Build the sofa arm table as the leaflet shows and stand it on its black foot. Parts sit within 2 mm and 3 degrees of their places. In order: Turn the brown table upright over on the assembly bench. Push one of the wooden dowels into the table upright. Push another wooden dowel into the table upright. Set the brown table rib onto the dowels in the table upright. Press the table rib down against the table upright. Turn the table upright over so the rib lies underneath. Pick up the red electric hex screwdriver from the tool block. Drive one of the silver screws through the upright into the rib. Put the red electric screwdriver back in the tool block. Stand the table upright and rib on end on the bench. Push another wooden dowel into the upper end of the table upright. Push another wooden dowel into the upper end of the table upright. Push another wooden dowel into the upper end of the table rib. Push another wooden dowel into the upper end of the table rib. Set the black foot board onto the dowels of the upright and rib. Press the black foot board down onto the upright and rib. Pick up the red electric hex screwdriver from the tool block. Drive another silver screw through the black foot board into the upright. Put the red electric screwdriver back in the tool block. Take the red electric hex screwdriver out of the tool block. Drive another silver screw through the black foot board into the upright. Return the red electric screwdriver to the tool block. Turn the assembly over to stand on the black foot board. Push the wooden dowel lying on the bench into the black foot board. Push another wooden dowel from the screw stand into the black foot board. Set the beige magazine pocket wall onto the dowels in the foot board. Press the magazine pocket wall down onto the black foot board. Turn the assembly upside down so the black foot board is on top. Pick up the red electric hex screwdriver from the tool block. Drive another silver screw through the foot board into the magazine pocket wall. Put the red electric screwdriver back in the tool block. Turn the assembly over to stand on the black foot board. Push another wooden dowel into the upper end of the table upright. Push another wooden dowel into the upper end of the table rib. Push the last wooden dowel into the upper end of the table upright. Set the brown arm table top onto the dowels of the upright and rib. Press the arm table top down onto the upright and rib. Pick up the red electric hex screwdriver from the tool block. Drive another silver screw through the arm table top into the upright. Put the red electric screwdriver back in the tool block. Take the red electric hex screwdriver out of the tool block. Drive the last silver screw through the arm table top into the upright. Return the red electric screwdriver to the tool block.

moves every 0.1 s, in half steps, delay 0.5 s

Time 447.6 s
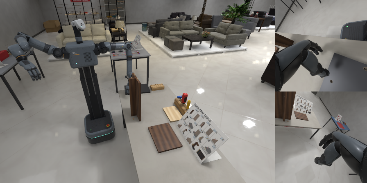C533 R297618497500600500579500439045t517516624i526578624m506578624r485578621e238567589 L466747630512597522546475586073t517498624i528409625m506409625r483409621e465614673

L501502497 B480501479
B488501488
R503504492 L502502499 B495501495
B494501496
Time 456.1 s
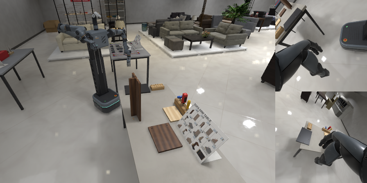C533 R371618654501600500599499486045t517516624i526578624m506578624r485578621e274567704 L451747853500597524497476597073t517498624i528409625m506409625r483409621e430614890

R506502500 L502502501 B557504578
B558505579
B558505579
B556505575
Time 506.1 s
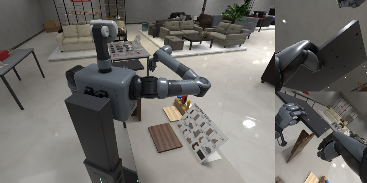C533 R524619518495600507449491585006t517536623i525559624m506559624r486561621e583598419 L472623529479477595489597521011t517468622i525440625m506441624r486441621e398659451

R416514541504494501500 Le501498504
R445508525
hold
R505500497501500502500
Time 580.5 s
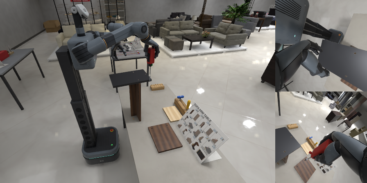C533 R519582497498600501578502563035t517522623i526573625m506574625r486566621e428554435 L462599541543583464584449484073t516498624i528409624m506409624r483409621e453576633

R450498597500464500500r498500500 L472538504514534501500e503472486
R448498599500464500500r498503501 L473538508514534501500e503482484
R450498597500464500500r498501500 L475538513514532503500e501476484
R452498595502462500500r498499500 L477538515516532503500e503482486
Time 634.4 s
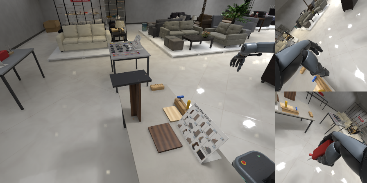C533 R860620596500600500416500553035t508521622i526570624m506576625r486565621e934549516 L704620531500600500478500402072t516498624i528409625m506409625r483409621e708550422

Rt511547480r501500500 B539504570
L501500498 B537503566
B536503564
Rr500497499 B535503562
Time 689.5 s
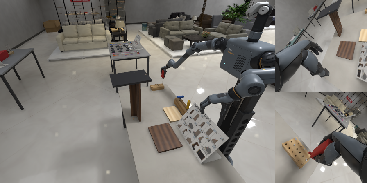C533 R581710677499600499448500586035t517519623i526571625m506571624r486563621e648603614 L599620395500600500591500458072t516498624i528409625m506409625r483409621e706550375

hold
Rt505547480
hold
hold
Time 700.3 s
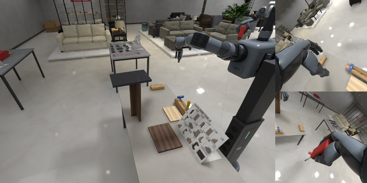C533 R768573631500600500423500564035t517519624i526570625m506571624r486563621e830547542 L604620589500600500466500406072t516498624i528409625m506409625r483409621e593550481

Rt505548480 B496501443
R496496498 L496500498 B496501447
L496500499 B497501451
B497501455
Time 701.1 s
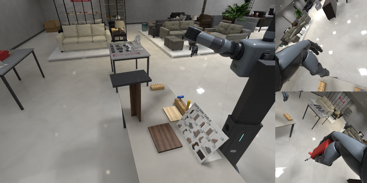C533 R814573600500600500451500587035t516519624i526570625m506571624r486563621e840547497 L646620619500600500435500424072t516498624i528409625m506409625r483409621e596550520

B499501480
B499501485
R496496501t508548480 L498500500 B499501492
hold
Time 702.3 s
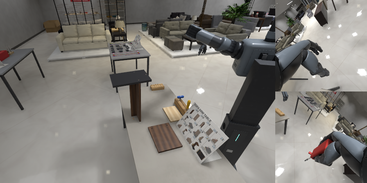C533 R831572581500600501467499594035t517519624i526570625m506571624r486563621e840547473 L668620628500600500423500436072t516498624i528409625m506409625r483409621e604550540

B532500509
B535500511
B538500513
B541500515
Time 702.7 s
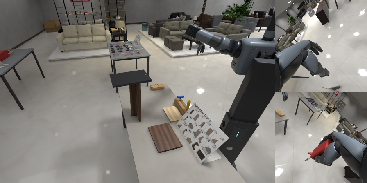C533 R830572594500600500463500593035t517519624i526570625m506571624r486563621e842547484 L666620634500600500425500434072t516498624i528409625m506409625r483409621e605550544

B544500517
B548500519
B551500522
L497502503 B553500524
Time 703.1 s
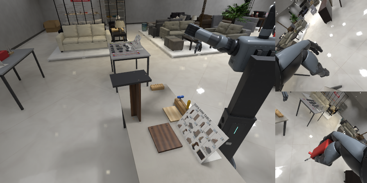C533 R828572613500600500459500591035t517519624i526570625m506571624r486563621e845547503 L663620646500600500428500430072t516498624i528409625m506409625r483409621e605550552

B555501526
R497498503 B558501528
B561501529
B562501529
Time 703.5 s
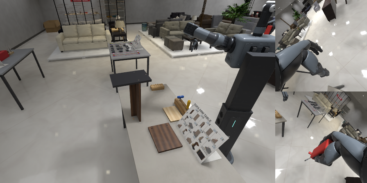C533 R825572639500600500453500588035t517519624i526570625m506571624r486563621e849547530 L657620661500600500433500426072t516498624i528409625m506409625r483409621e606550564

B564501532
L499500497 B567502534
B568502535
B569502535
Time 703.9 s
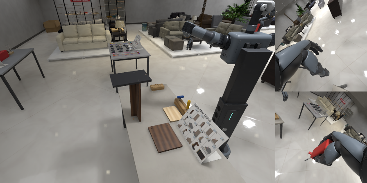C533 R816572677500600500445500584035t517519624i526570625m506571624r486563621e850547574 L647620683500600500440500420072t516498624i528409625m506409625r483409621e606550583

L496500500 B571502534
B571502535
B572502536
B572502536
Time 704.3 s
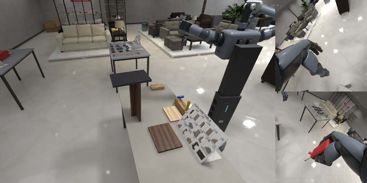C533 R805573710500600500438500579035t517519624i526570625m506571624r486563621e849547605 L636620701500600500447500415072t516498624i528409625m506409625r483409621e604550595

B572502536
B573503536
B574503536
B574503535
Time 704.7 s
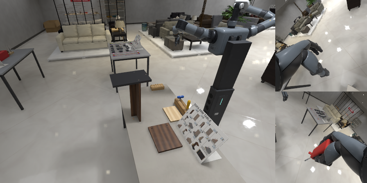C533 R785573753500600500429500571035t517519624i526570625m506571624r486563621e840547660 L619620724500600500458500409072t516498624i528409625m506409625r483409621e599550617

B573502534
B571502534
B571502535
B570503535
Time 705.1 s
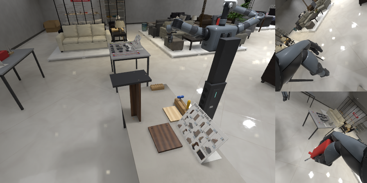C533 R765573786500600500422500563035t517519624i526570625m506571624r486563621e831547693 L602620741500600500467500405072t516498624i528409625m506409625r483409621e594550630

B569503534
B567502532
B566502530
B565502531
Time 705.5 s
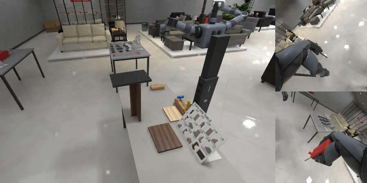C533 R740573821500600500416500555035t517519624i526570625m506571624r486563621e815547735 L582620759500600500477500403072t516498624i528409625m506409625r483409621e586550648

B563502531
B559502529
B557502527
B556502526
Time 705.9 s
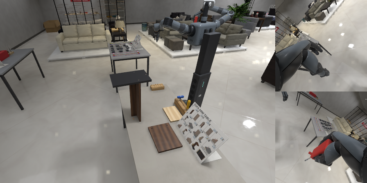C533 R708573854500600500410500545035t517519624i526570625m506571624r486563621e790547783 L559620774500600500489500401072t516498624i528409625m506409625r483409621e574550666

R501496494 B553502524
B550502523
B547501521
B544501519
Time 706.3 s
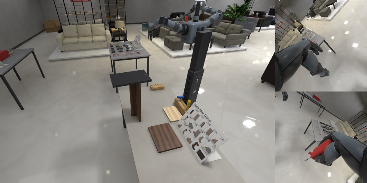C533 R680573879500600500407500536035t517519624i526570625m506571624r486563621e768547815 L539620785500600500498500400072t516498624i528409625m506409625r483409621e565550678

B540501518
R504496495t506548479m500480492 L504498498 B537501518
B534501515
B530501513
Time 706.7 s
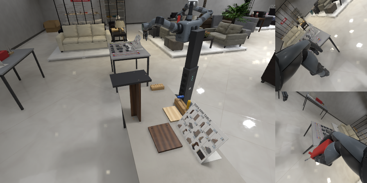C533 R658573894500600500404500529035t517519624i526570625m506571624r486563621e753547834 L524620791500600500505500400072t516498624i528409625m506409625r483409621e558550686

B527501511
R503496497 B523500508
B519500506
B516500506
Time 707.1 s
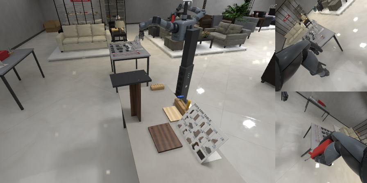C533 R638573907500600500403500523035t517519624i526570625m506571624r486563621e736547853 L511620796500600500511500401072t516498624i528409625m506409625r483409621e550550693

B513500507
B508500505
B504500503
hold
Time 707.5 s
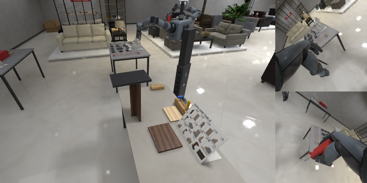C533 R624573915500600500402500520035t517519624i526570625m506571624r486563621e722547867 L501621800500600500515500401072t516498624i528409625m506409625r483409621e544550699

B503500504
L503498497 B506500507
B509500510
B512500511
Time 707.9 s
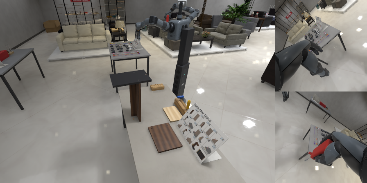C533 R619573918500600500402500519035t517519624i526570625m506571624r486563621e718547871 L498621801500600500516500401072t516498624i528409625m506409625r483409621e542550701

B516500513
B520500515
B523501518
B525501520
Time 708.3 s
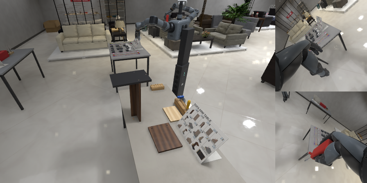C533 R617572918499600500401499517035t517519624i526570625m506571624r486563621e714547874 L497620799500600500518500402072t516498624i528409625m506409625r483409621e541550701

R497498499 L499500498 B528501522
B531501523
B535501527
B538501530
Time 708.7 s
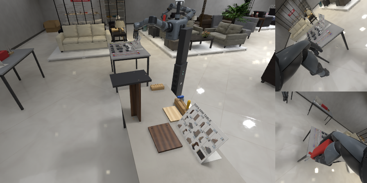C533 R602573923500600500401500512035t517519624i526570625m506571624r486563621e703547883 L489620798500600500523500403072t516498624i528409625m506409625r483409621e539550701

B540501533
B543501536
B546502538
L499500496 B548502541
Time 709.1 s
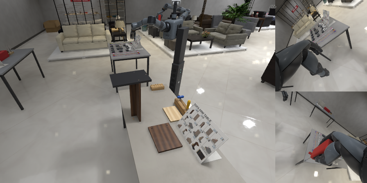C533 R584572928500600500400500505035t517519624i526570625m506571624r486563621e689547893 L479620795500600500530500404072t516498624i528409625m506409625r483409621e536550702

B551502543
B553502543
R496498498 B555502546
B558503549
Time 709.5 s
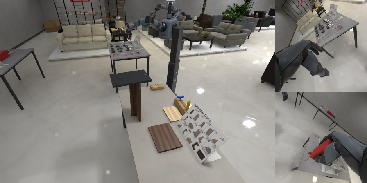C533 R554573933500600500400500495035t517519624i526570625m506571624r486563621e664547909 L464620790500600500539500408072t516498624i528409625m506409625r483409621e531550704

B559503551
B561503551
B564503552
B566503554
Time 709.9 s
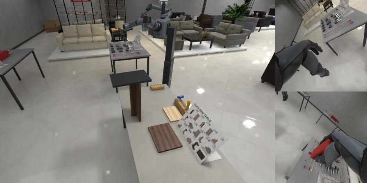C533 R511573935500600500402500480035t517519624i526570625m506571624r486563621e619547929 L444620780500600500553500415072t516498624i528409625m506409625r483409621e522550704

B566504556
B567504557
B569504557
B570504556
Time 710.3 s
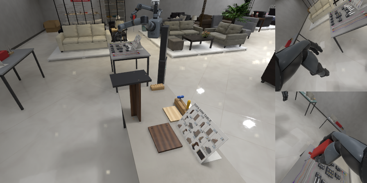C533 R466573929500600500407500464035t517519624i526570625m506571624r486563621e574547941 L425620765500600500566500425072t516498624i528409625m506409625r483409621e514550703

B571504559
R500496496 B572505560
B573505560
L500502496 B572505559
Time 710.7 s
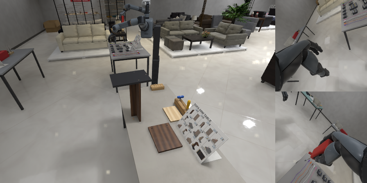C533 R418573915500600500414500448035t517519624i526570625m506571624r486563621e523547945 L406620747500600500578500437072t516498624i528409625m506409625r483409621e505550701

B573504559
B573504559
B573504559
B573505561
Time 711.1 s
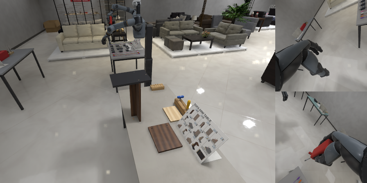C533 R371573891500600499426500433035t517519624i526570625m506571624r486563621e468547940 L391620723500600500588500453072t516498624i528409625m506409625r483409621e497550697

Rt508548479 B572505559
B573504558
B572504556
L503500497 B572504558
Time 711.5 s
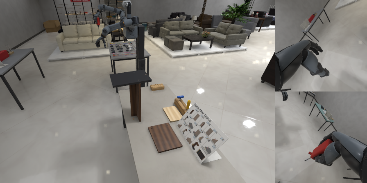C533 R328573858500600500440500420035t517519624i526570625m506571624r486563621e414547925 L380620697500600500596500471072t516498624i528409625m506409625r483409621e489550692

B570504557
B570504556
B568504555
B567504554
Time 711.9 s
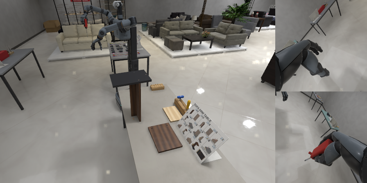C533 R297573823500600500454500411035t517519624i526570625m506571624r486563621e376547906 L374620672500600500599500487072t516498624i528409625m506409625r483409621e484550686

B565503551
B564503550
B563503550
B560503549
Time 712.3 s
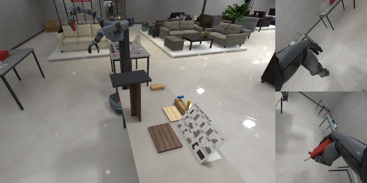C533 R267573772500600500473500404035t517519624i526570625m506571624r486563621e322547866 L374620641500600500600500508072t516498624i528409625m506409625r483409621e477550677

B559503546
B557502545
B555502543
B552502542
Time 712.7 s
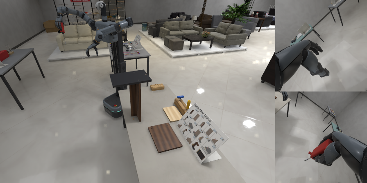C533 R252573733500600500487500401035t517519624i526570625m506571624r486563621e296547839 L377620619500600500597500522072t516498624i528409625m506409625r483409621e474550670

B550502541
B547502538
R505496506 L502498504 B545501536
B542501533
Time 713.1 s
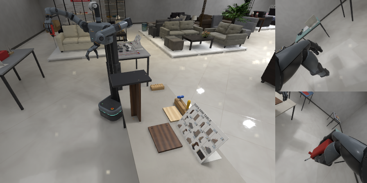C533 R242573687500600500504500400035t517519624i526570625m506571624r486563621e265547793 L384620595500600500592500538072t516498624i528409625m506409625r483409621e471550661

Rt506548480m500481493 B539501531
B537501530
B534501527
B531501525
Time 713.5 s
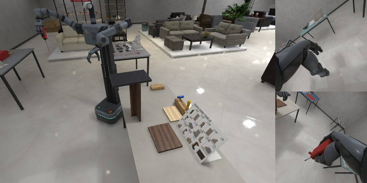C533 R240573655500600500515500401035t517519624i526570625m506571624r486563621e253547767 L392620580500600500587500549072t516498624i528409625m506409625r483409621e471550656

B528501523
B525500519
B522500516
R499496506 L500498502 B519500515
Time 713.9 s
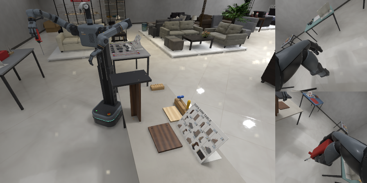C533 R241573624500600500526500403035t517519624i526570625m506571625r486563621e241547733 L400620566500600500582500558072t516498624i528409625m506409625r483409621e471550649

L498498502 B515500514
B512500511
B509500509
B505500507
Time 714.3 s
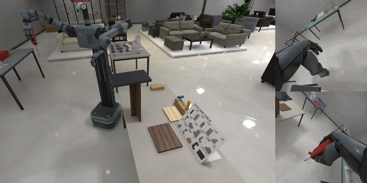C533 R244573607500600500532500405035t517519624i526570625m506571625r486563621e237547718 L405620558500600500578500562072t516498624i528409625m506409625r483409621e471550646

B502500504
B504500504
B509500507
B515500511
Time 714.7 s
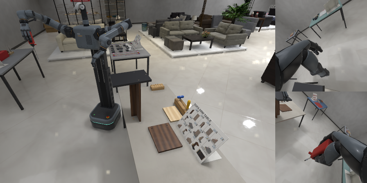C533 R245573597500600500535500406035t517519624i526570625m506571625r486563621e234547705 L408620553500600500576500565072t516498624i528409625m506409625r483409621e471550643

B522500514
B529501517
B536501521
L503502496 B542501524
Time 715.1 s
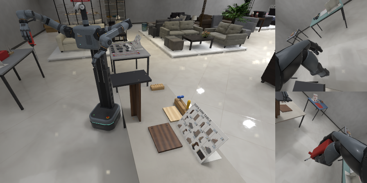C533 R246572595500600500536500407035t517519624i526570625m506571625r486563621e234547703 L410620553500600500575500566072t516498624i528409625m506409625r483409621e471550643

R503498497 L502502498 B547501527
B552501531
B556502535
L503502497 B559502538
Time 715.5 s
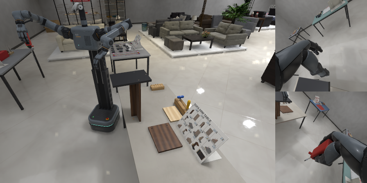C533 R249573579500600500541499409035t517519624i526570625m506571625r486563621e231547689 L415620546500600500571500570072t516498624i528409625m506409625r483409621e471550639

B563502540
B565502540
B568503543
B569503545
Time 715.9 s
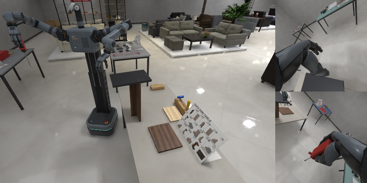C533 R255573548500600500549499413035t517519624i526570625m506571625r486563621e228547657 L423620531500600500565500576072t516498624i528409625m506409625r483409621e471550629

B570503544
B569503542
R503496502 B569503542
B567503542
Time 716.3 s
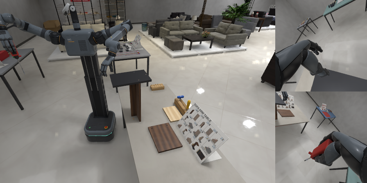C533 R269573509500600500559500420035t517519624i526570625m506571625r486563621e228547615 L438620512500600500555500583072t516498624i528409625m506409625r483409621e473550617

B564503540
B562502538
B559502535
B554502534
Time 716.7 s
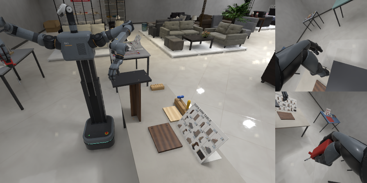C533 R290573468500600500570500428035t517519624i526570625m506571625r486563621e235547568 L457620494500600500543500590072t516498624i528409625m506409625r483409621e477550603

B549502532
B544502528
B539501523
B533501519
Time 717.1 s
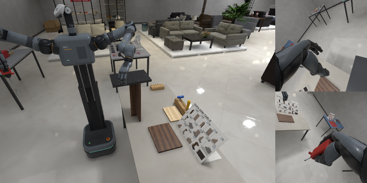C533 R316573430500600500579500439035t517519624i526570625m506571625r486563621e250547516 L478621479500600500531500595072t516498624i528409625m506409625r483409621e484550588

B526501515
R493496507 L496496504 B519501512
B513501506
B506500503
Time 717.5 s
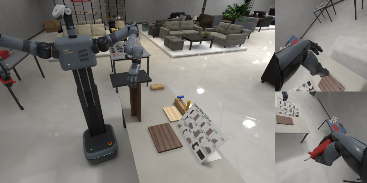C533 R334573409500600500584500446035t517519624i526570625m506571625r486563621e259547493 L491621472500600500522500597072t516498624i528409625m506409625r483409621e488550582

B502500504
L497498506 B500500510
B500500519
B499500528
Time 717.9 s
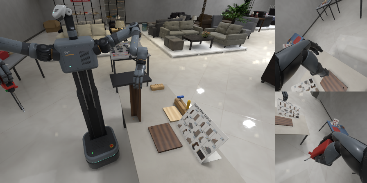C533 R345573398500600500586500449035t517519624i526570625m506571625r486563621e268547477 L499621467500600500518500598072t516498624i528409625m506409625r483409621e491550577

R508498501 L506502500 B500500535
L505502503 B500500541
B500500547
R501496502 B500500552
